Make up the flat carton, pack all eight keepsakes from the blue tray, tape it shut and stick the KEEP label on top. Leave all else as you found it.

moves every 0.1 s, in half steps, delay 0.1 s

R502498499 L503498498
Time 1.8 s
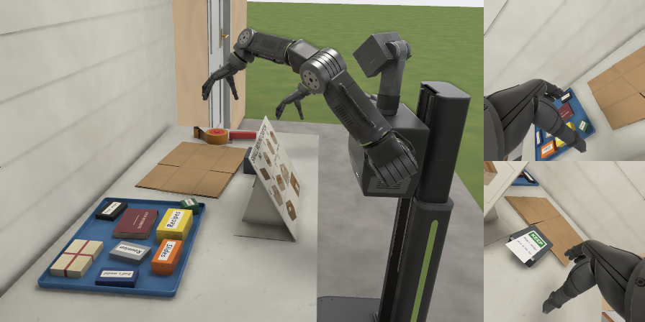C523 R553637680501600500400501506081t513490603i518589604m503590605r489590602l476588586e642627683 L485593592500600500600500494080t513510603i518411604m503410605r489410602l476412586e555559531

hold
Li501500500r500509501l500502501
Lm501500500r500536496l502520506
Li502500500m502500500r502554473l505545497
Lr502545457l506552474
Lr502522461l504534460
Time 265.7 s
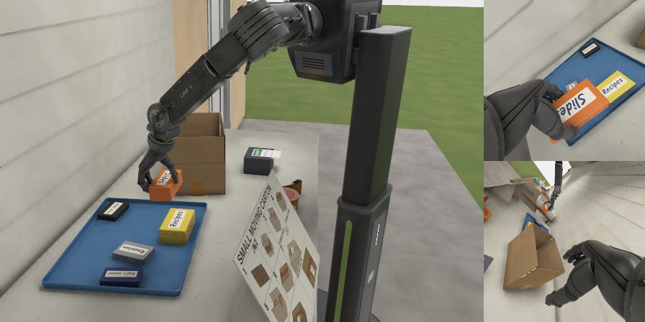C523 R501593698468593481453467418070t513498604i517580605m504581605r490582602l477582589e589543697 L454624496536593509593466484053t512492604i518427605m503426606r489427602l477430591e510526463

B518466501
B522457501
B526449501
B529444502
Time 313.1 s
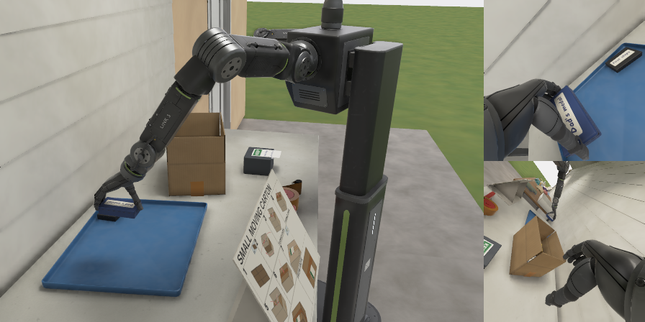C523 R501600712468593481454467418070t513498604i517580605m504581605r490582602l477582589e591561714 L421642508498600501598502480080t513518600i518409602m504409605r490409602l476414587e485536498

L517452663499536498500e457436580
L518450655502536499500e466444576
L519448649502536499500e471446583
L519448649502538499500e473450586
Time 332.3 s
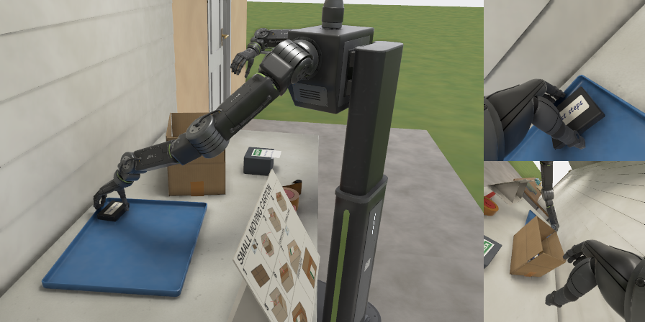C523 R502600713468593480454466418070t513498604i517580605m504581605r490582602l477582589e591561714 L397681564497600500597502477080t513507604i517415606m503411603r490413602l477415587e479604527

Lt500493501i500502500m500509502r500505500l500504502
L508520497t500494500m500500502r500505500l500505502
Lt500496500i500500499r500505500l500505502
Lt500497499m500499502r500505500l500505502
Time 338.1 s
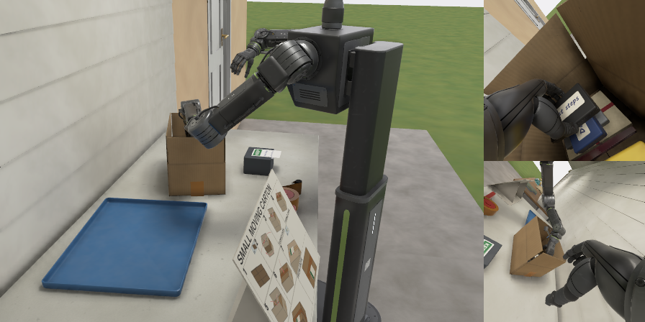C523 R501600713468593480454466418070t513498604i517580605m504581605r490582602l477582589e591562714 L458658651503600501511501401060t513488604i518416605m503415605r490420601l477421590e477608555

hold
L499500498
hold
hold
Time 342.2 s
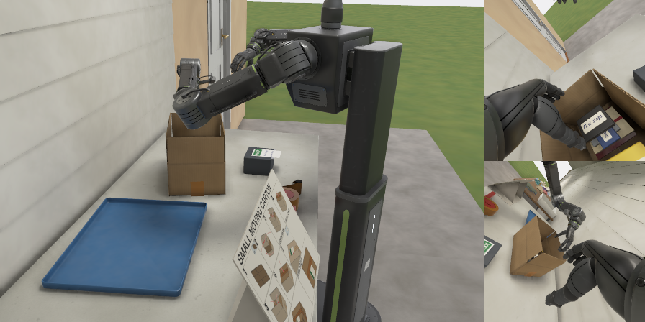C523 R501600713468593480454466418070t513498604i517580605m504581605r490582602l477582589e592562714 L458621650501600499510498400080t513508604i518413605m503412605r490412602l477413586e467593555

hold
hold
hold
B501498503
B503489513
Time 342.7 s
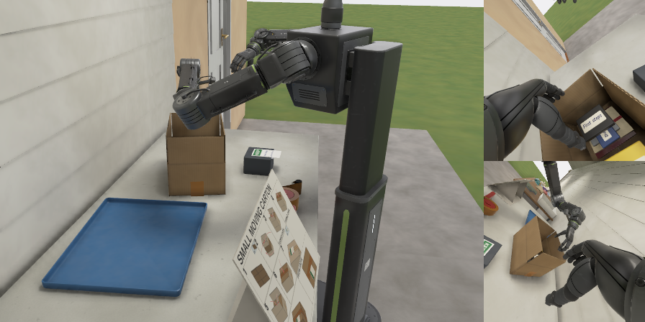C523 R501600713468593480454467418070t513498604i517580605m504581605r490582602l477582589e591562714 L458622650501600499510498400080t513508604i518413605m503412605r490412602l477413586e467593554

B507476528
B511464543
B514455554
B517448562
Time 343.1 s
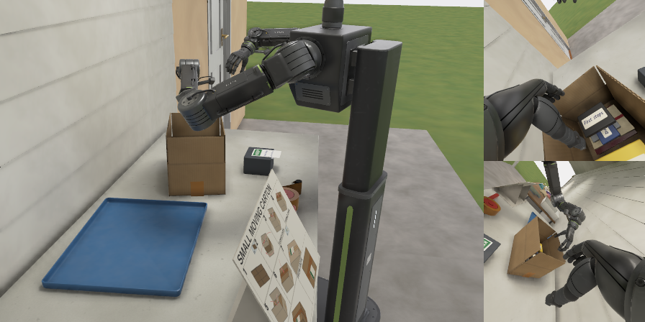C523 R493600715470593478462467414070t513498604i517580605m504581605r490582602l477582589e581562728 L456621648502600499519499402080t513508604i518413605m503412605r490412602l477413586e476593556

B519444566
B519444566
B517449561
B514456553
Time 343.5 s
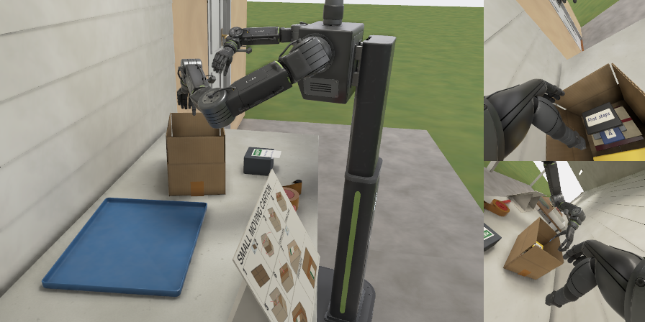C523 R476600721475593472479466408070t513498604i517580605m504581605r490582602l477582589e560562749 L453622648502600499537498407080t513508604i518413605m503412605r490412602l477413586e489593559

B511465542
B507477527
B503491512
hold
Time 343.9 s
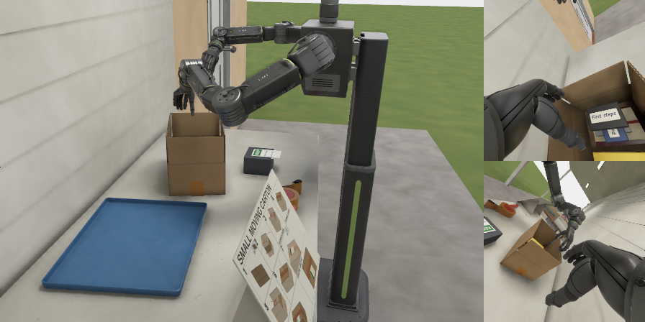C523 R466600723478593469489466407070t513498604i517580605m504581605r490582602l477582589e549561757 L450622647502600499547498412080t513508604i518413605m503412605r490412602l477413586e495593561

hold
hold
hold
hold
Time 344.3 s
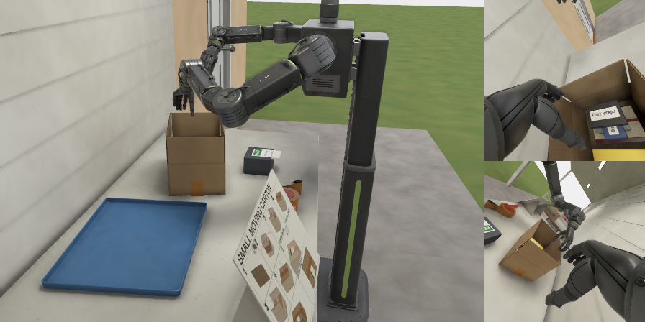C523 R466600721478593470489467406070t513498604i517580605m504581605r490582602l477582589e549562757 L451621646502600499547499412080t513508604i518413605m503412605r490412602l477413586e495593562

hold
hold
hold
hold
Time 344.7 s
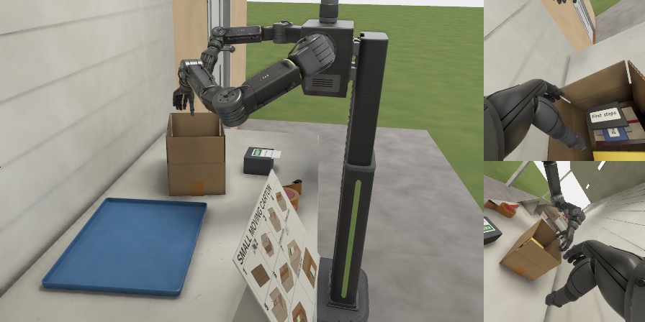C523 R466600722478593469489466406070t513498604i517580605m504581605r490582602l477582589e549562757 L450622646502600499547498412080t513508604i518413605m503412605r490412602l477413586e495593562

hold
hold
R502506486499498498500t500507500i500494500m500494500r500494500l500497501 L502498486500504500500t500504499i500496499m500496499r500496499l499497498
R504518468499494496500t500512500i500489500m500489500r500489500l500492503 L504498468500510500500t500510496i500490495m500491496r500491496l500495496
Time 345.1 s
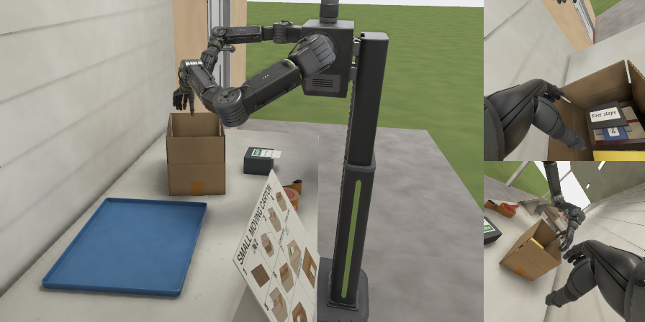C523 R466600722478593469489466406070t513498604i517580605m504580605r490581602l477581589e549562757 L450622646502600499547498412080t513508604i518413605m503412605r490412602l477413586e495593561

R504538433500486493500t500513500i500488500m500488500r499488500 L505498432501518502500t501514492i500487492m500486492r500488494l500490493
R503556404501480487500t500512500i500488500m500488500r499488500l500489501 L507500401501526502500t500516490i500484490m500484490r500483489l499487489
R503570382499476486500t500511500i500488500m500488500r500488500l500487500 L508500378501534502500t499515489i500486490m500485490r500488492l497486487
R504576372500474483500t500510500i500488500m500488500r500488500 L507498367501538502500i500489491m500490493r500492494
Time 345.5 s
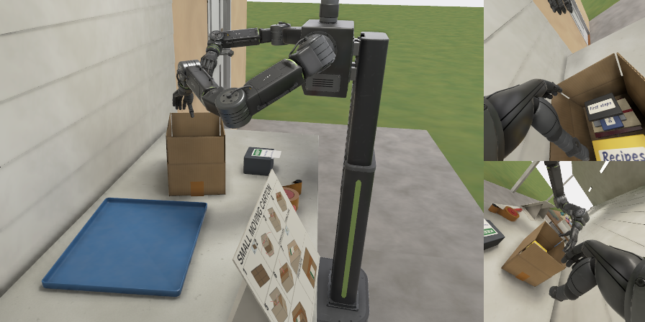C523 R466607711485593468495467406041t513512604i517566605m504566605r489567602l477570592e543565753 L451622635501600499538499407080t514524596i518398597m503397597r490396594l477403579e500591551

R505578370498474484500t500509500i500495500m500495500r500495500l500491500 L509498365501538502500r500495495
R505574378499474486500t500502500i500496500m500495500r500495500 L509498373501536502500t500501498l499497496
R506560402499480488500t500503500l500496500 L508498398500530500500l499497496
R505542432500486493500t500502499i500496499m500498499 L507498428500522500500
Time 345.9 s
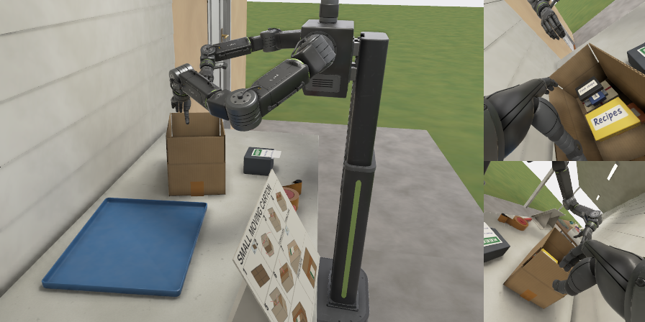C523 R467620690499594466506466406024t513521604i517557605m504557605r489558602l477559592e532571744 L452622614499600500517500401080t513531589i518390590m503389591r490390588l475397573e507588538

R505522462499492496500t501515496i500491498m500496499 L505498459
R504510485t500501500i500499500m499500500
Rt501509498i500496499m500497500
Rt500494502i500505501m500501501
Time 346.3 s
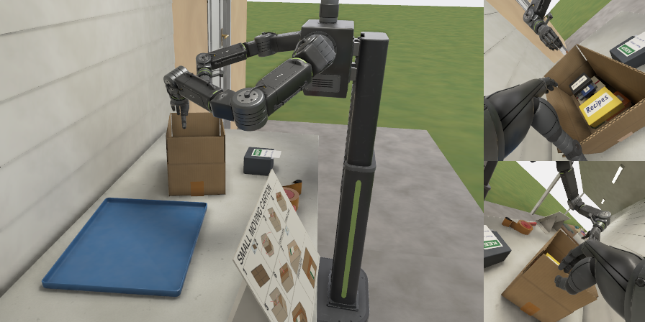C523 R467624683504594466509466407012t513528603i517552605m503554605r490556602l477558592e529573741 L453621607500600500510500401080t513531589i518390590m503389591r490389587l474395571e509586535

hold
hold
Rm500501500
hold
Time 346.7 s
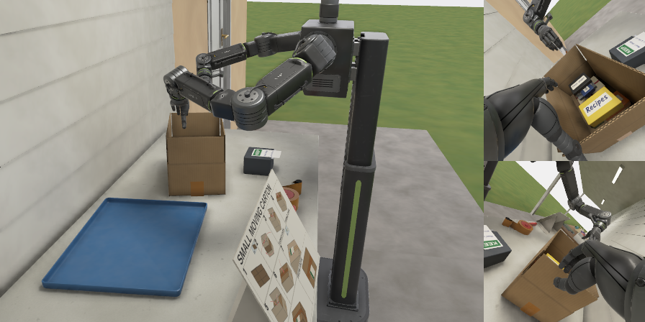C523 R467624683503594466509466407019t513524604i517555605m504555605r490556602l477558592e529573741 L453621607500600500510500401080t513531589i518390590m503389591r490389587l474395571e509586535

L502498503
hold
hold
hold
hold
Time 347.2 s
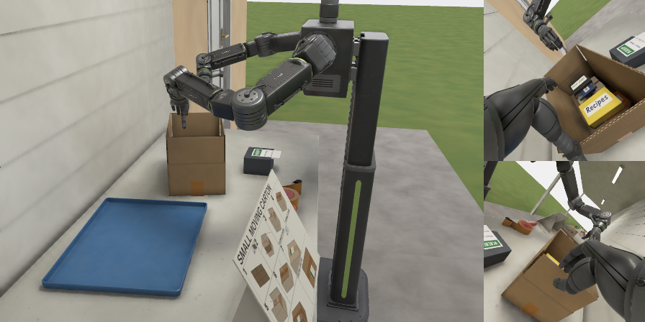C523 R467624683503594466509466407019t513523604i517556605m504555605r490556602l477558592e529573741 L453621607500600500510500401080t513531589i518390590m503389591r490389587l474395571e508586536

R502512499 L503522498
R500528497 L504546495
R502548496 L504578495
R502558499 L503594498
R503552498 L503584500
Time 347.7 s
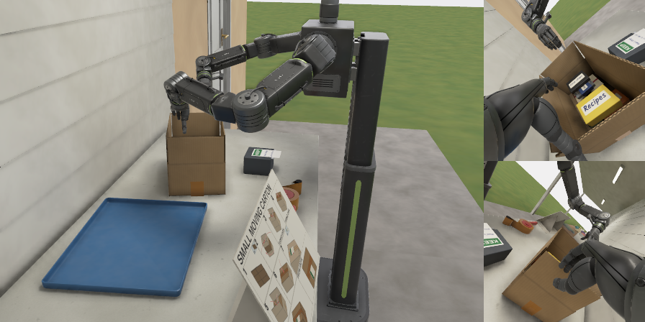C523 R467629683504594466509466407019t513523604i517556605m504555605r490556602l477558592e529576739 L453630607500600500510500400080t513531589i518390590m503389591r490389587l474395571e510590536

R505536489 L504560505
R507516458 L502530520
R512506425 L500510537
R514508403 L496502550
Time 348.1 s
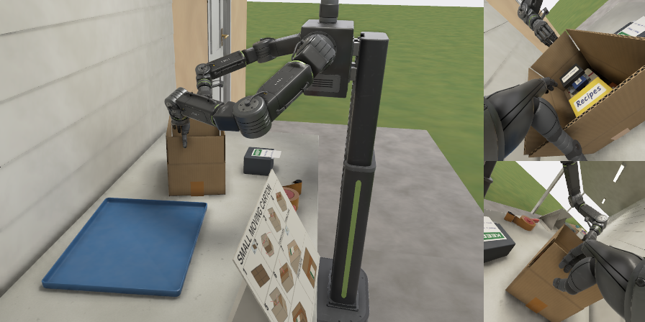C523 R467635679503594466509466407019t513523604i517556605m504555605r489556602l477558592e527579737 L453639608500600500510500401080t512531589i518390590m503389591r490389587l474395571e510593539

R513520399 L495502558500500500500
R512536407 L495508565
R512552415500500500500m500505501 L495516575
R510564429 L496528577e472520560
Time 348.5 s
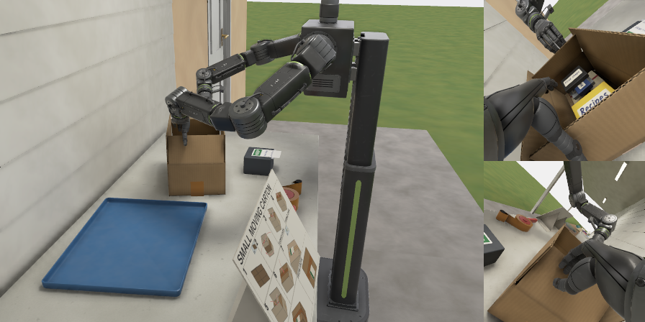C523 R469639664504594466509466407017t513523604i517554605m504552604r489556602l477558592e524582731 L452641617500600500510500401080t513531589i518390590m503389591r490389587l474395571e506596546

R511570443m500505501 L495542575e476522562
R507556463i501504501 L495560565
R506536478i501505502m499504502 L497572554
R504510492t500501500i500502501m500500501 L498570538
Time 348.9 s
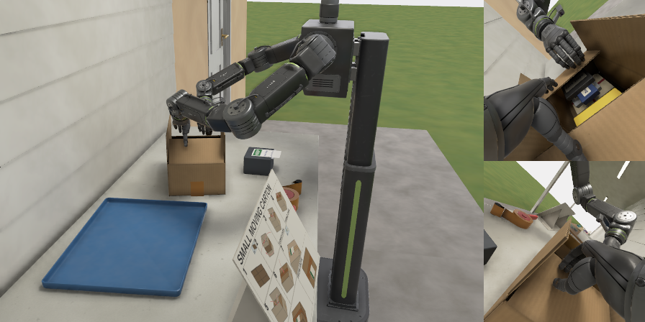C523 R470648655504594466509466406022t513522605i518555605m504558605r489556602l477558592e523587725 L450648629501600500510500401080t513531589i518390590m503389591r490389587l474395571e503600555

R503484500m500498500 L502560523t499500500
R503446508500502500500i500499499 L501540512t499500500
R502412513500506500500 Lm500501500
R500388517500512500500
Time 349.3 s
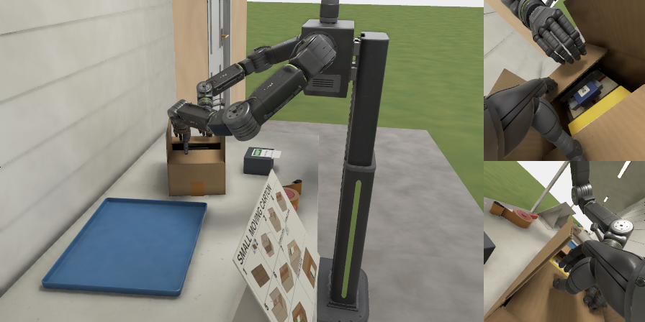C523 R470645654503594466509466406021t513523605i518556605m503556606r489556602l477558592e523584728 L450657632500600500510500401080t513532588i518390590m503389590r490389587l474395571e503603559

R501382519500518500500e513424555 Lt499499500
R505402514500522500500
R513430508500524500500
R543464498499522498500 Lm501501502
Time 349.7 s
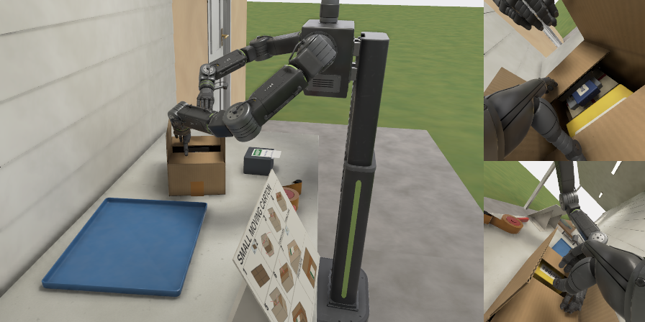C523 R470627657499594467499467406020t513523605i518556605m503556606r489556602l477558592e525572737 L450657633500600500510500401080t513531588i518390590m503389590r490389587l474395570e503604559

R576484492497522500500 Lt500499501
R610498485500520500500 Lt501499501
R628500482500520500500
R623502483500520500500
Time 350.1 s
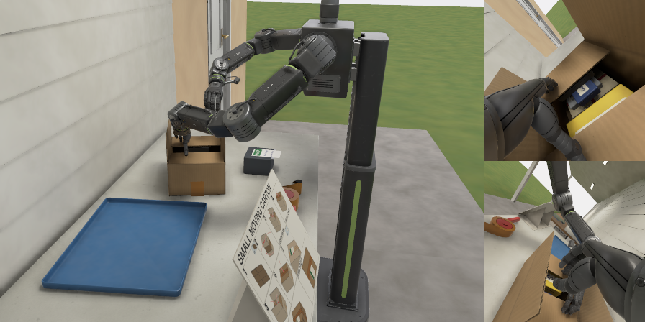C523 R482624655495594467487467407020t513523605i518556605m503556606r489556602l477558592e532566745 L450657633500600500510500401080t513532588i518390590m503389591r490389587l474395570e503604559

R604508484497520500500 Lt500499502
R569536490
R533562494499508498500 Lt499499502
R490558497
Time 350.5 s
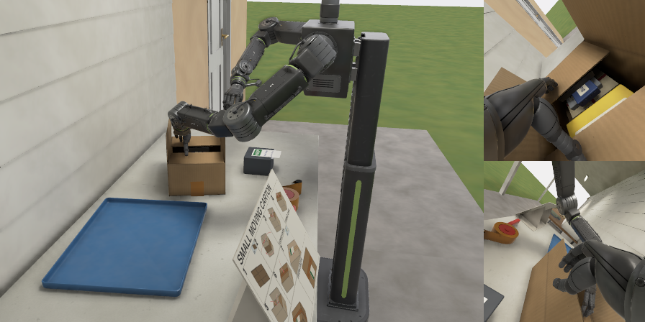C523 R498628653491594467478466409020t513523605i518556605m503556606r489556602l477558592e534560747 L450657633500600500510500401080t513531589i518390590m503389591r490389587l474395570e503604559

R458536496
R428512493
R411504490
R404510490498500501500
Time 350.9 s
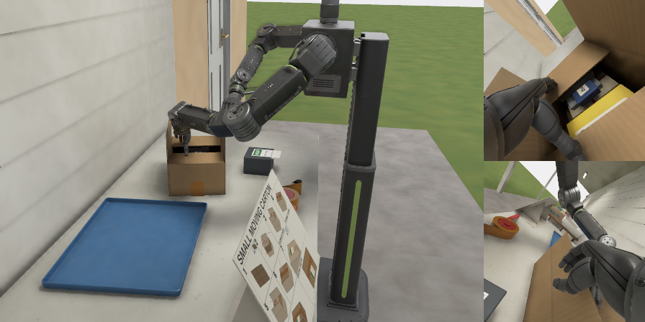C523 R491634652492594468477467409020t513523605i518556605m503556606r489556602l478557591e531568744 L450657633500600500510500401080t513531589i518390590m503389591r490389587l474395570e503604559

R404522490 L503502500m501501500
R410550491 L503490500
R418574492l495503501 L502470499
R440578496l495502501 L501432494
